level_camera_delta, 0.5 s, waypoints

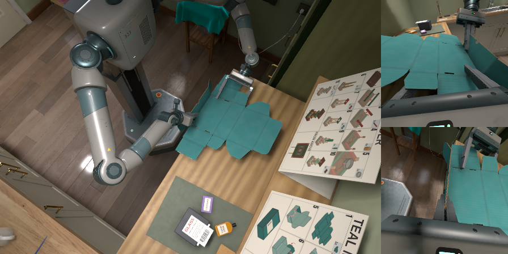R 15 1141 518, 52 73 44, 82 -28 -51, 3. L 199 1122 580, -46 47 -75, -85 0 52, 127. Base. Camera 2053, -1 93 36, 100 1 0

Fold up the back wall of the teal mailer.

R504490498516499527498 L510510490500499500463 B501500500
